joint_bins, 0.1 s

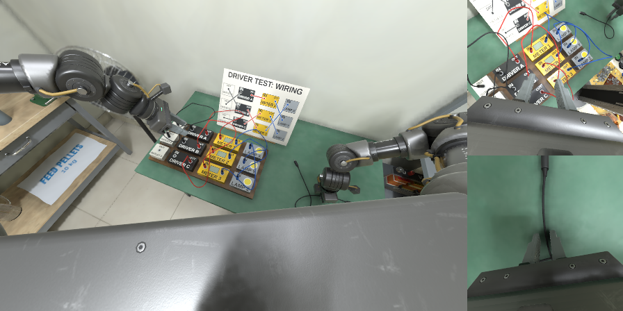R joints 67 55 -124 121 -65 -41 75, 268 -425 19, -3 -25 -97, -99 15 0, 20. L joints 102 43 -114 116 -39 4 86, 504 146 274, 12 -53 -84, -97 -22 0, 40. Torso joints 871. Base. Camera 115 -8 729, 49 -4 -87, -9 -100 0

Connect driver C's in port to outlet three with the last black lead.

127 128 128 127 129 128 126 47 128 128 128 128 128 128 129 93 128 128 128 128
